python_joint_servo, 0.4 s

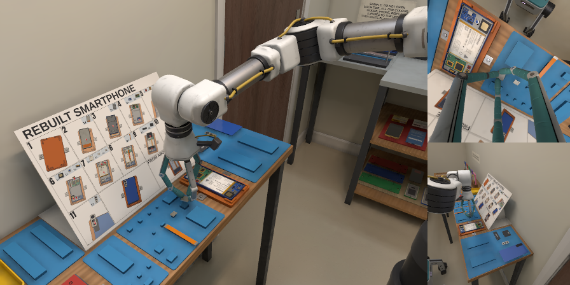R joints 75 18 -95 96 73 -87 -7, 545 6 31, 0 -9 -100, 6 99 -9, 9, tips 0 -6 196, 11 1 198, -14 5 199. Torso joints 421. Base. Camera 149 524 612, 44 -72 -54, -85 -53 1
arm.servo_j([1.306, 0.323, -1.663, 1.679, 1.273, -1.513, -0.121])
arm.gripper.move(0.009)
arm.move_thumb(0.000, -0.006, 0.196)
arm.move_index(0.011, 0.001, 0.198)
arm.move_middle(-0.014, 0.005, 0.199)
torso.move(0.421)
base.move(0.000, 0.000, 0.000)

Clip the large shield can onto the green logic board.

arm.servo_j([1.348, 0.421, -1.664, 1.682, 1.294, -1.570, -0.220])
arm.gripper.move(0.000)
arm.move_thumb(0.000, -0.007, 0.196)
arm.move_index(0.001, 0.001, 0.195)
arm.move_middle(-0.003, 0.002, 0.195)
